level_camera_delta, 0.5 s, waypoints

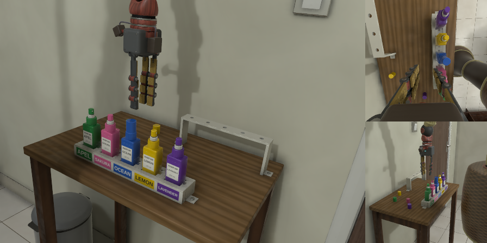R -88 248 743, 0 100 -1, -52 0 -85, 39. Base. Camera 433, 3 38 93, 100 -9 0

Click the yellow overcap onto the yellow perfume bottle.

R530602680501500500500
